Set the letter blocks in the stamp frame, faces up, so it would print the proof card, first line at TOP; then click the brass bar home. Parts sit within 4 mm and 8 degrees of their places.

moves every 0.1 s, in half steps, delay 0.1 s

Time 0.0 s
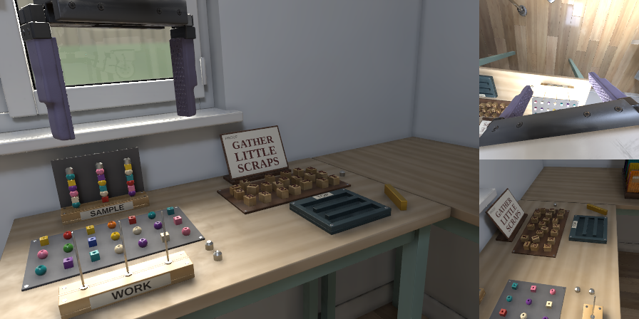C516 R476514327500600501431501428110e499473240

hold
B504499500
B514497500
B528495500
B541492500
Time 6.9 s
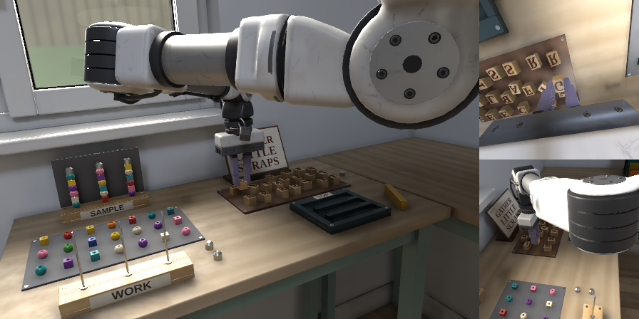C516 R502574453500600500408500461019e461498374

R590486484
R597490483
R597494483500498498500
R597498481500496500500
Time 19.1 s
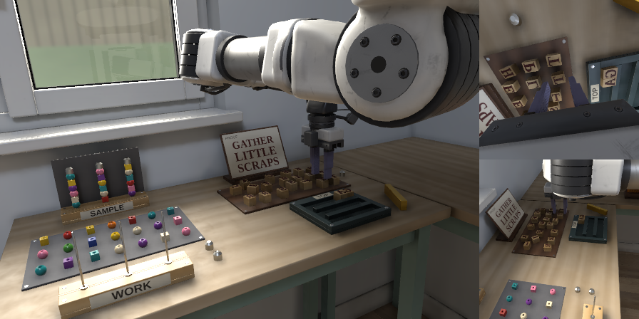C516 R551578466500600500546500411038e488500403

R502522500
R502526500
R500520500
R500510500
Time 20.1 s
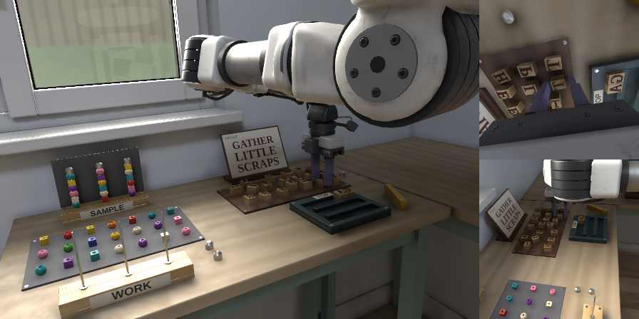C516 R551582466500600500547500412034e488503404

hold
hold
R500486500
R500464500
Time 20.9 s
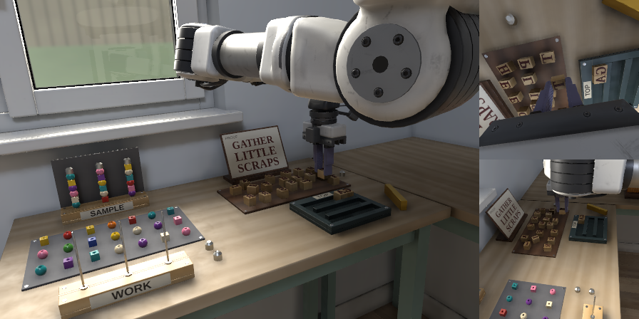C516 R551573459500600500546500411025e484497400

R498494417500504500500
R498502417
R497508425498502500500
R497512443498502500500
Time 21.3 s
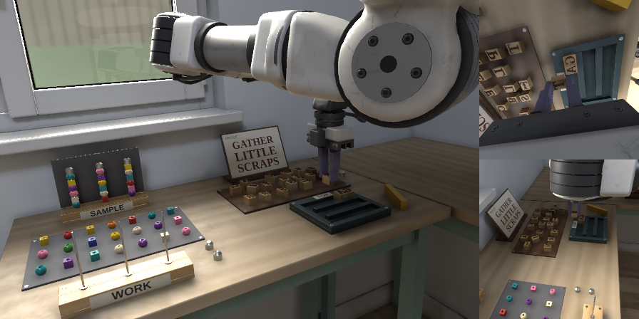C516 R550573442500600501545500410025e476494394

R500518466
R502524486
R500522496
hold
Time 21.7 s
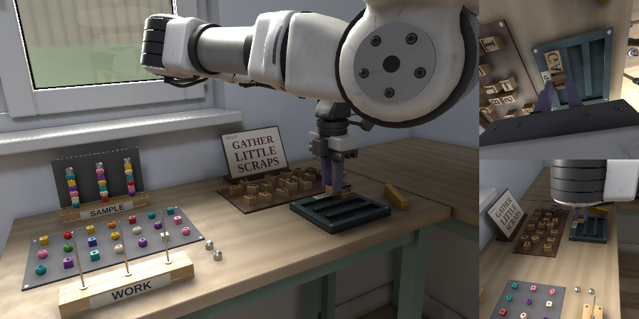C516 R550578438500600500544500410025e475496392

hold
hold
R500502502
R502508502
R502510502500502500500
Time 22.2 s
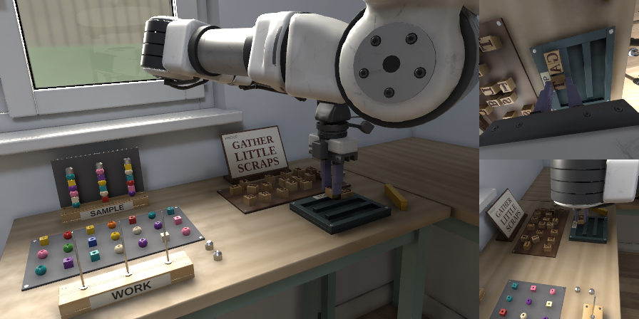C516 R550578438500600500544500410025e475496393

R504512500
R504512500
R504512502
R504510502
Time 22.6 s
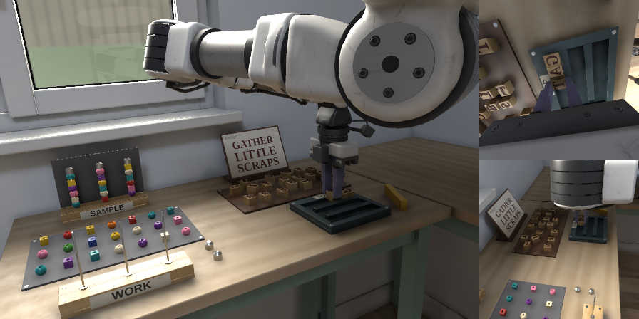C516 R551581438500600500543500410025e476498394

R504508500
R504504500
R502502502
hold
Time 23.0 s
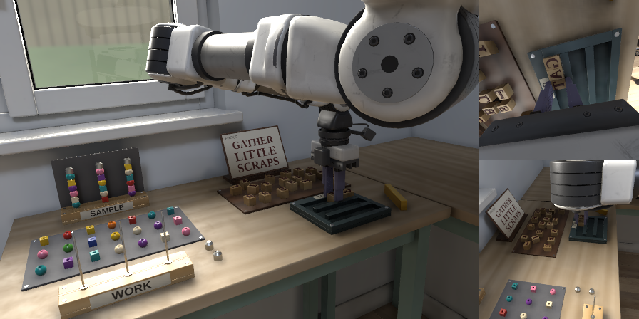C516 R552582438500600500543500410025e476498394

hold
R500500500500500500510
R500500500500500500505
hold
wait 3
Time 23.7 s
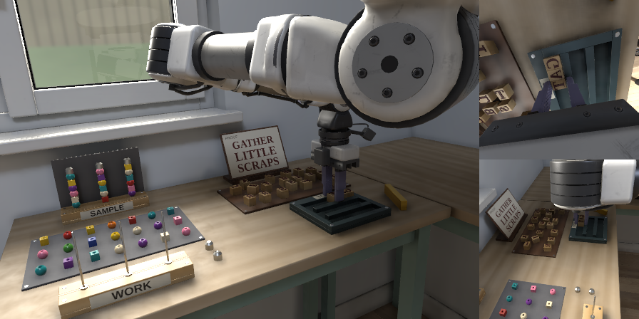C516 R552582438500600500543500410035e476498394

hold
hold
hold
hold
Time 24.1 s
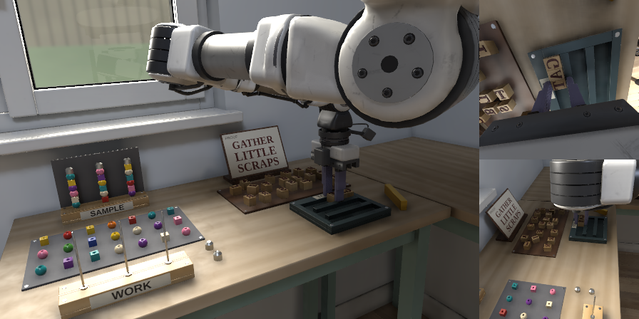C516 R552582438500600500543500410030e476498394

R500498500
R500480500
R499464506
R498464532500498500500
R497476562500494500503
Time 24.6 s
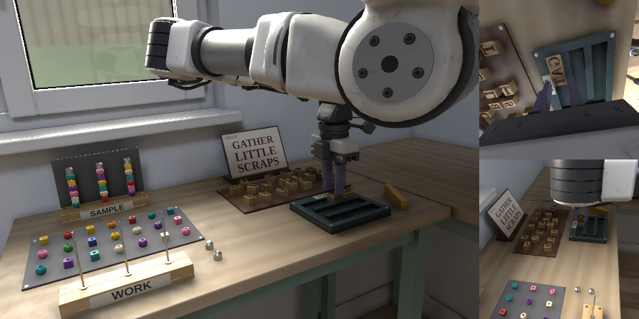C516 R551576441500600500544500410030e477496394

R496486584500492500500
R495488594500492500504
R495492596500492500500
R495496598500492500500
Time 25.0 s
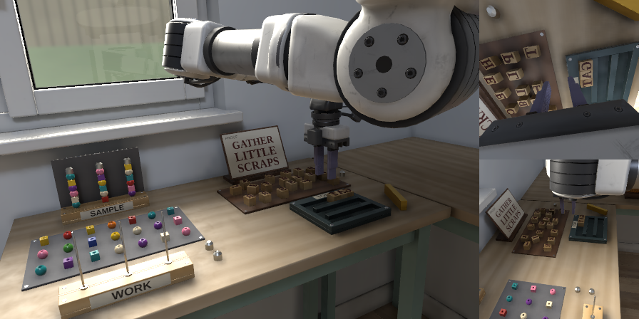C516 R551574460500600500549499413034e484497401

R495502598500494500500
R495508598502494500500
R493514594502492500500
R494518586502492500500
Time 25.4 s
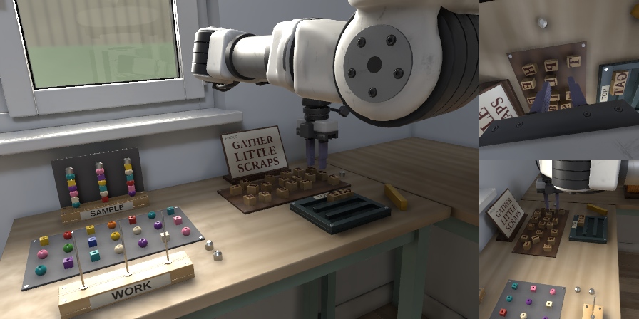C516 R549575480501600500553499415034e496501408

R496518568
R499514546502498502500
R499508522
R499504508
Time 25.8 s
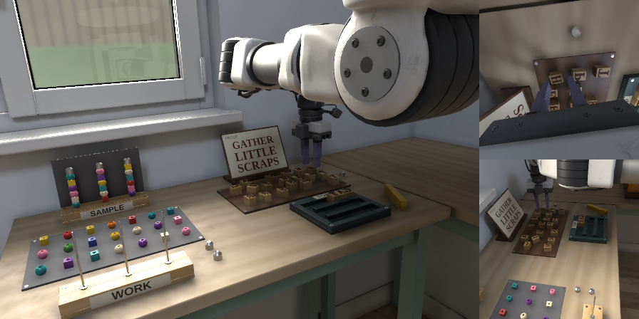C516 R549577490500600500555500417034e504504413

R498500502500500500500
hold
hold
hold
hold
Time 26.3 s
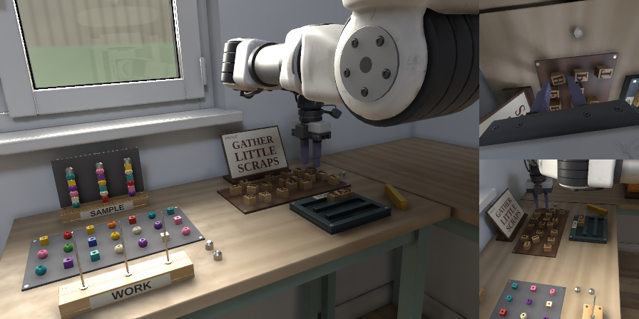C516 R549577490500600500555500417034e504504413

R500510500
R500520500500498500500
R500524500
R500520502
R500512500
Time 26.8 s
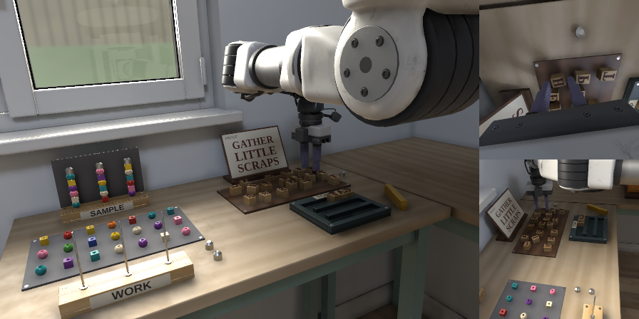C516 R549581490500600500556500417034e505506413

hold
R500500500
R500500500500500500480
hold
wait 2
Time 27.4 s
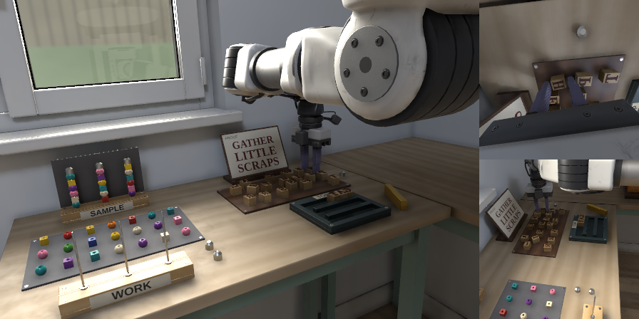C516 R549582490500600500556500417033e505507413

hold
hold
R500496500
R500476500
R500456496
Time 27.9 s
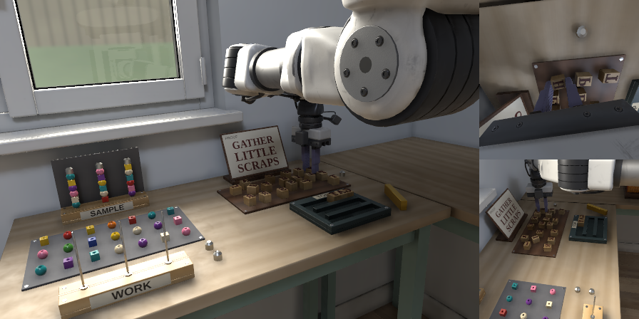C516 R549582490500600500556500417025e505506413

R500456470500502500500
R497468439500504500500
R494480415500506500500
R493484405500508500500
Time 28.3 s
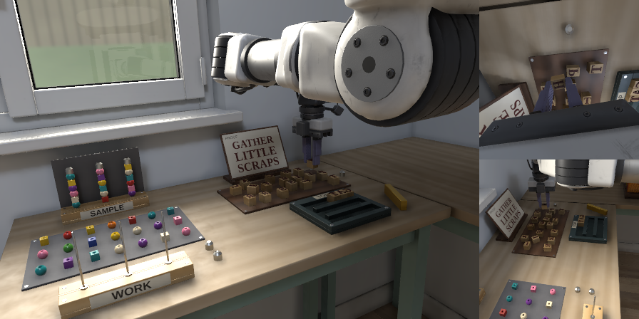C516 R548574482500600500554501416025e495499408

R494492399498508500500
R496496399498508498500
R496500399498508498500
R496502399500508500500
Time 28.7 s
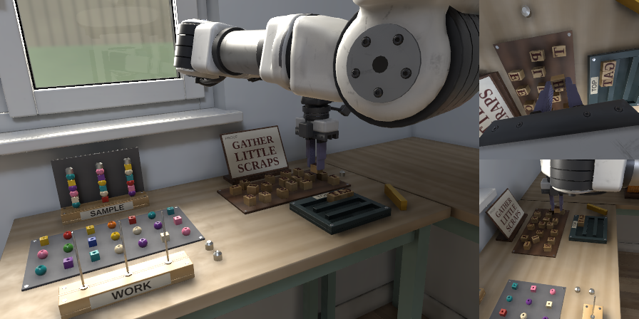C516 R547572461500600500549500413025e481495398

R496506399500508500500e453496456
R495510403498508500500
R495512421
R497514443
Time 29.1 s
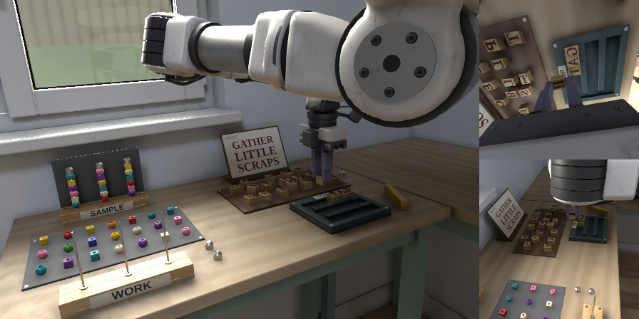C516 R546573441500600500544500410025e473494390

R500520470
R501524490500502500500
R500516500
R500506500500500500500
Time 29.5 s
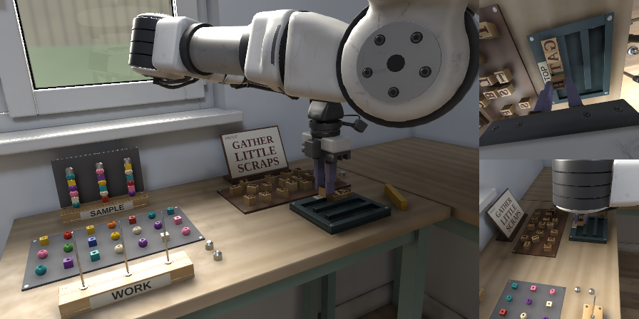C516 R546578436500600500543500410025e472496389

hold
R500500500
hold
R500504502
R502510502500502500500
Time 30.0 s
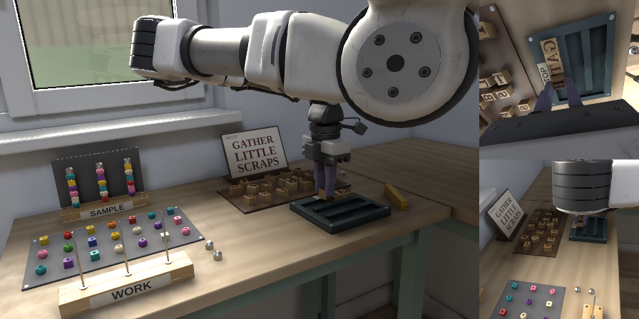C516 R546578436500600500544500410025e472496389

R502512500
R502512500
R502510500
R504512502
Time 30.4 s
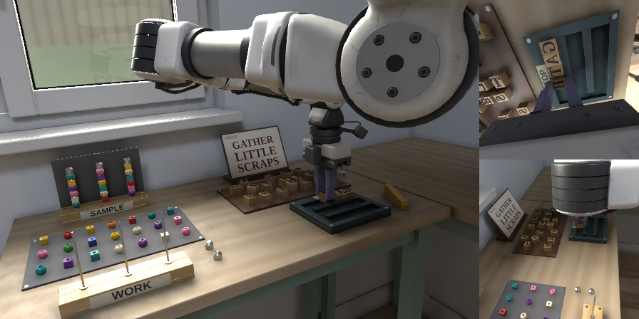C516 R546581436500600500543500410025e472497390

R504510502
R504506502
R502502500
hold
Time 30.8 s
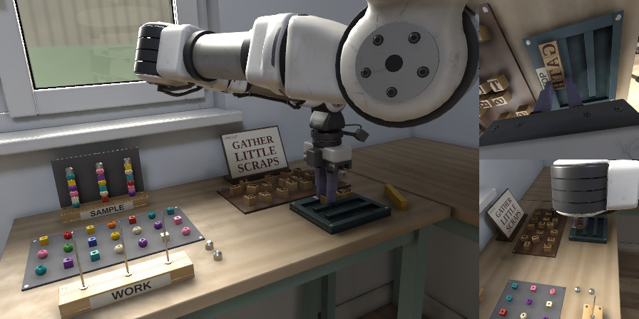C516 R547582436500600500543500410025e473498390

hold
hold
hold
R502500500
hold
hold
R502500500500500500510
R502500500500500500505
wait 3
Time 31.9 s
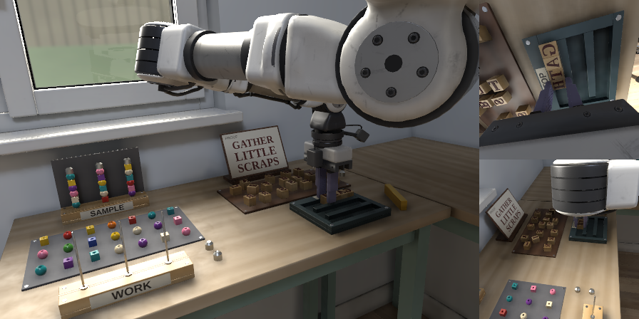C516 R547582436500600500543500410030e473498391

hold
R500490500
R500472500
R496462518
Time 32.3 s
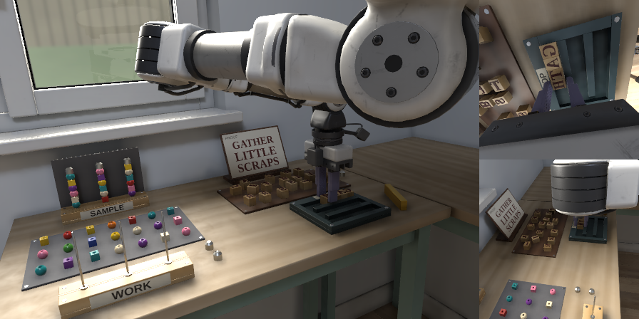C516 R547579436500600500543500410030e473497390

R490470549500502500500
R487482577500502500504
R487488593
R486490599500502500507
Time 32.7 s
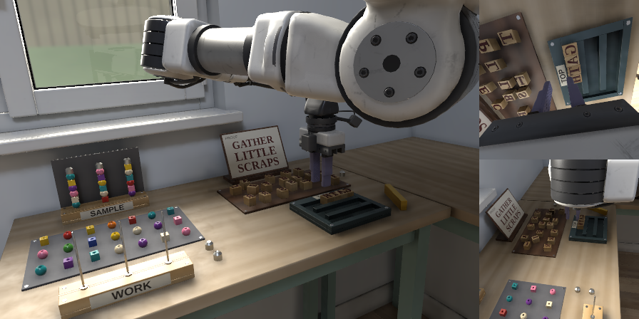C516 R545575450500600500542500409030e476496394

R486492601
R484498601
R484504601
R484510599500502500500
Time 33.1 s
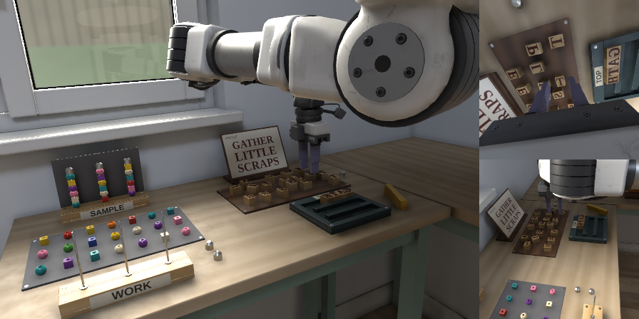C516 R542574471500600500541499409037e486499402

R487516597
R488520581
R491518559
R494512536
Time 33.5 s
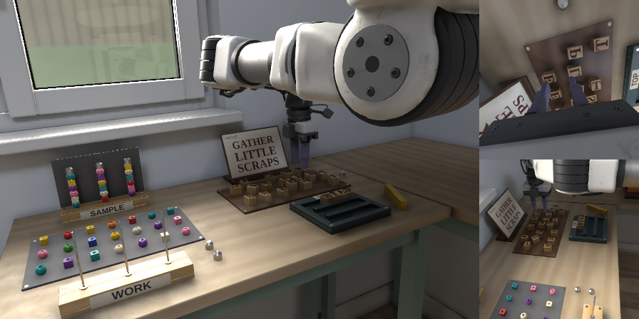C516 R540577488501600499541499409037e497504409

R496506516
hold
R500500500
hold
R500506500
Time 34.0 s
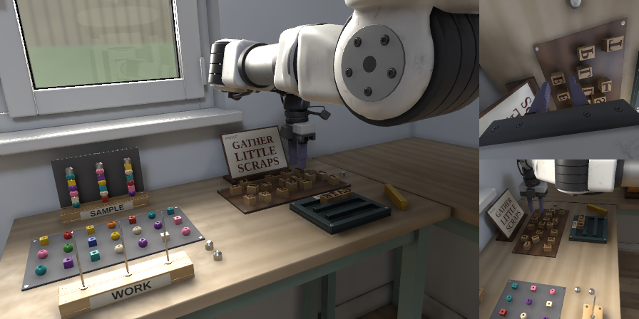C516 R539578490500600500541500409037e499504410

R500514500
R500522500
R500522500
R500516500
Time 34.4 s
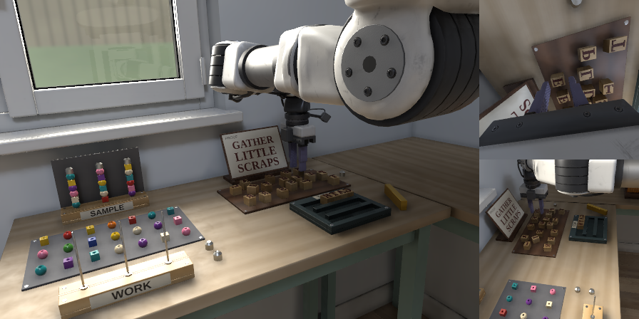C516 R539581490500600500541500409037e499506410

hold
hold
R500500500500500500477
hold
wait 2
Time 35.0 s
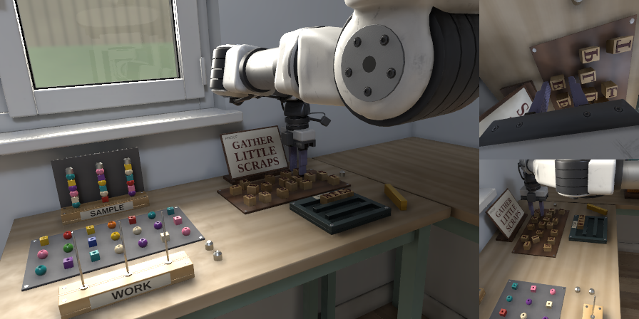C516 R539582490500600500541500409037e499507410

hold
hold
R500496500
R500476500
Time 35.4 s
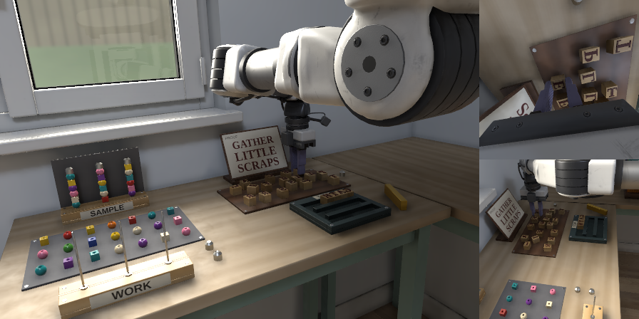C516 R539582490500600500541500409025e499507410

R500456496
R502454468
R501468436500498500500
R502480412
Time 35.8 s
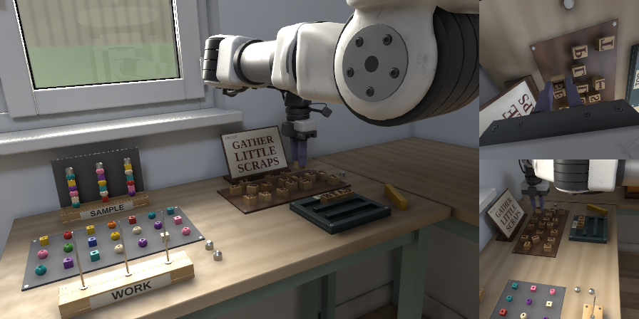C516 R540574484500600500541500409025e493501407

R503486402500498500500
R504492396
R504496394498498500500
R504500394
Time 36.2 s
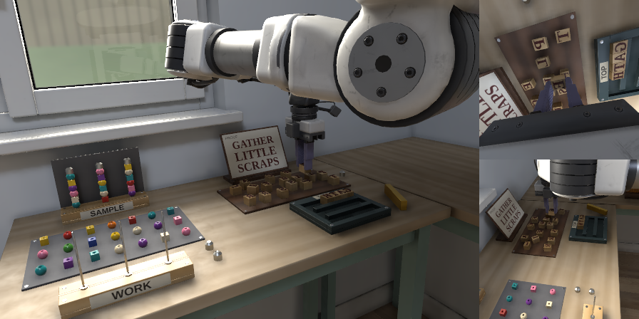C516 R540572463500600501542501409025e480496397

R504502396498498500500
R504506396
R506510400500498500500
R504514418
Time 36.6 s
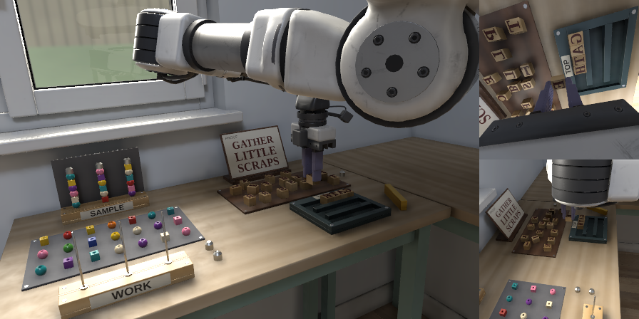C516 R541573441500600501543501410025e471493388

R503514442
R502520468
R501524488
R500518498
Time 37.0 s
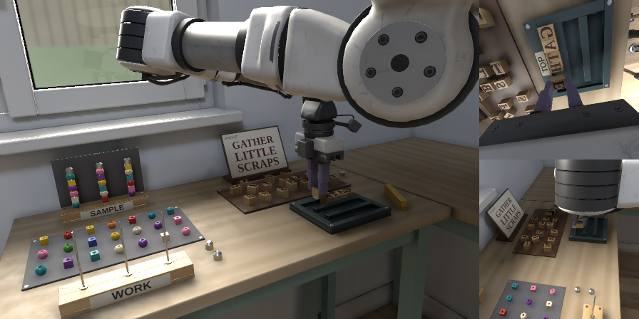C516 R541577433500600500544500410025e469494385

hold
hold
hold
R502502502
R502506502
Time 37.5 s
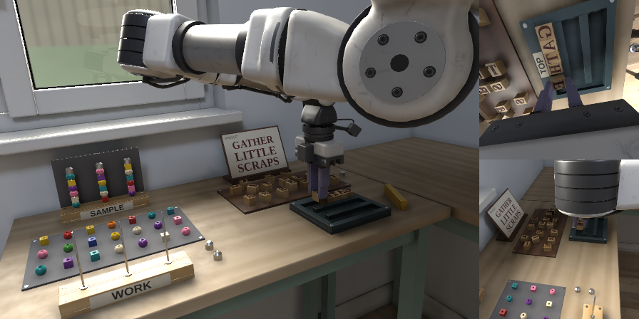C516 R542578433500600500544500410025e469495385

R502510500
R502512500
R502512502
R502512502
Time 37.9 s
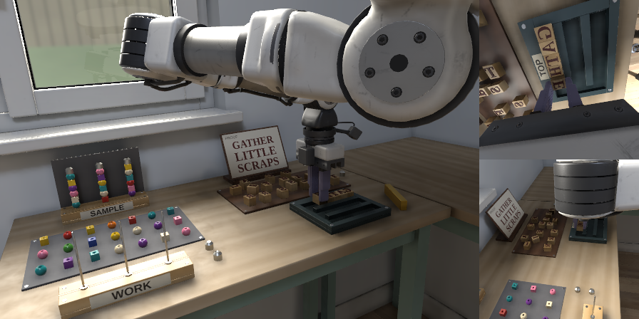C516 R542580433500600500544500410025e469496386

R504512500
R504508500
R504504502
hold
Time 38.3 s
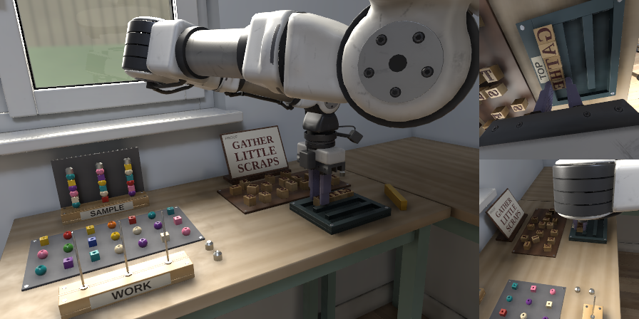C516 R543582434500600500544500410025e470497387

hold
R500500500500500500510
R500500500500500500505
hold
hold
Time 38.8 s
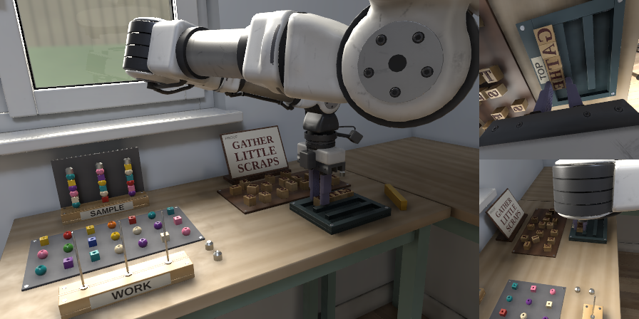C516 R543582434500600500543500410035e470497387

hold
hold
R500498500
R500482500
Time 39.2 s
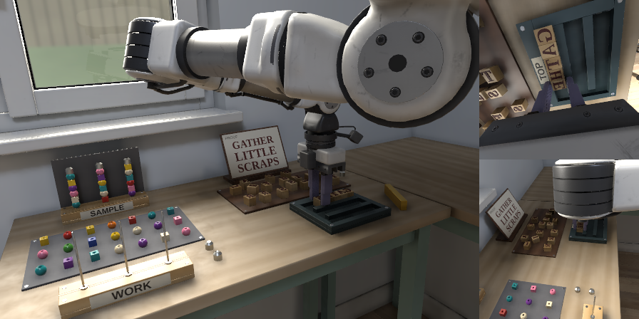C516 R543582434500600500543500410030e470497387

R498466502500498500503
R473464511
R441474523500496500508
R418484533500494500500e469502458
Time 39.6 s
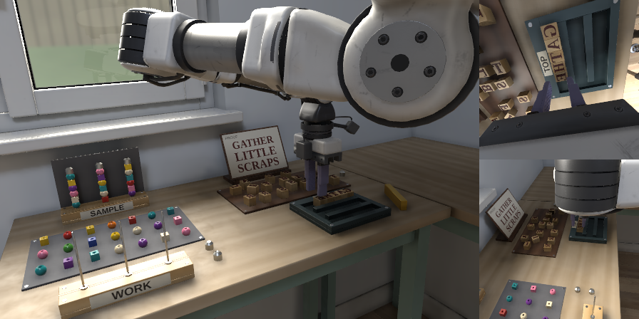C516 R537576436500600500545500411038e467493383

R407492537500494500500e472506461
R407504537500494500500e476508465
R413512536500494500500e483506474
R432516526
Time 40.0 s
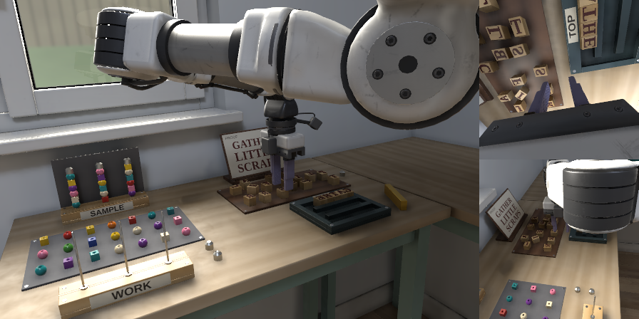C516 R518576444500600500549500413038e462495376

R452516518500498500500
R475510509
hold
hold
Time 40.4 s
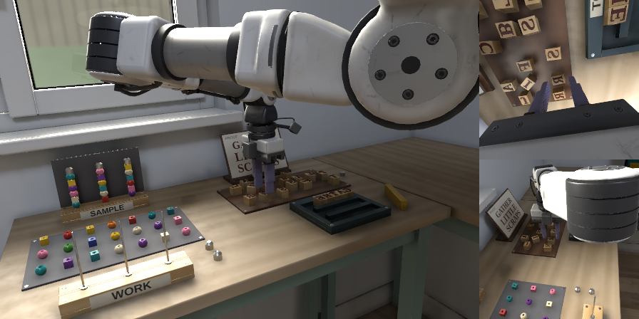C516 R512578446500600500550500413038e461496374

hold
R500510502
R500520502
R502524500
R502520500
R500512500
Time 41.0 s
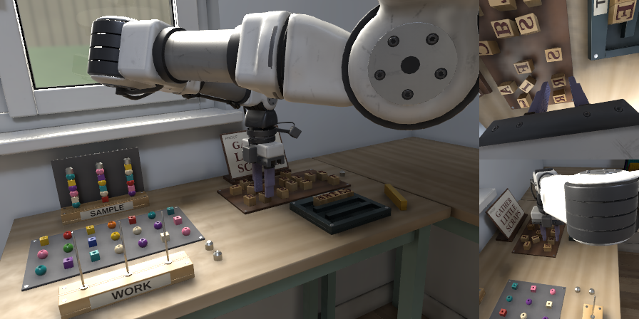C516 R512581447500600500550500413038e461498375

hold
hold
R500500498500500500476
hold
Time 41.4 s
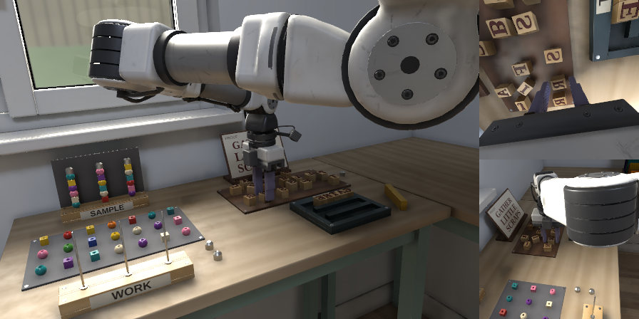C516 R511582446500600500550500413038e461498375

R500500500
hold
hold
hold
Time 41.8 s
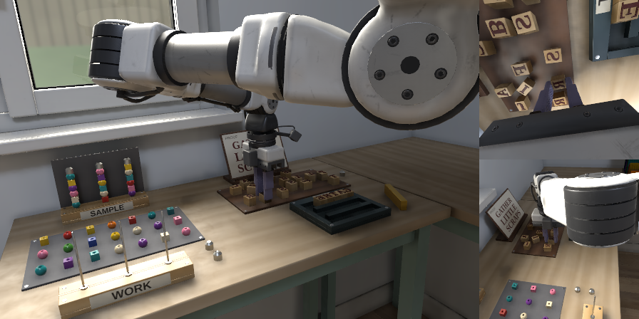C516 R511582446500600500550500413025e461498375

R500496500
R500476500
R504456498
R524454487500502500500
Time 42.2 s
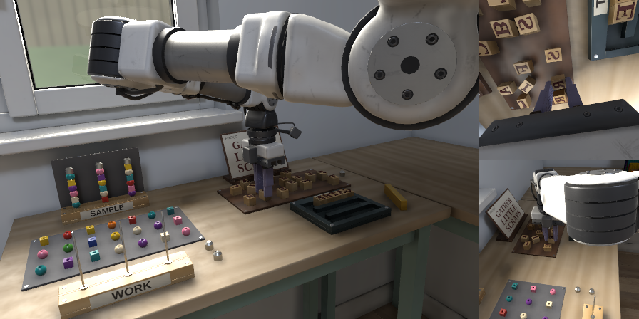C516 R512578446500600500550500413025e461496374

R545466473500504500500
R563480461498504500500
R572488456500506500500
R576498455500506500500
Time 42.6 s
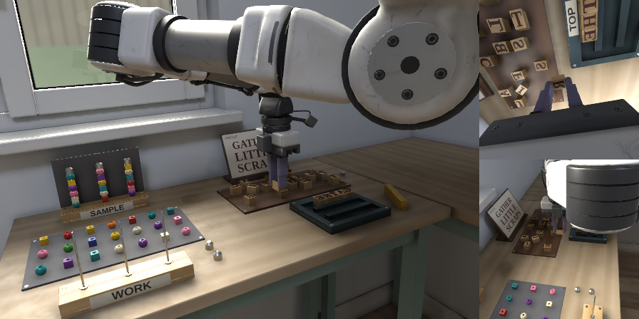C516 R524573439500600500547500412025e463492376

R574506456500506498500
R559510465
R541514475500502500500
R522520486
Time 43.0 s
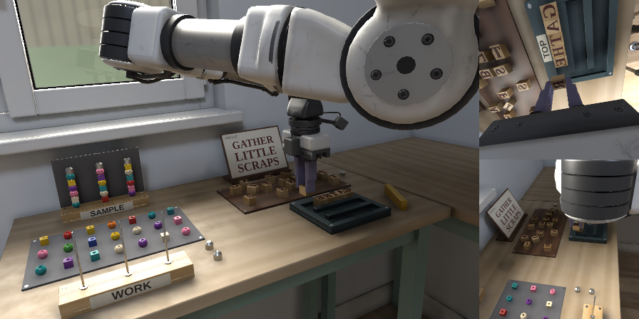C516 R536575432500600500544500410025e465492380

R509524495
R500516500
hold
hold
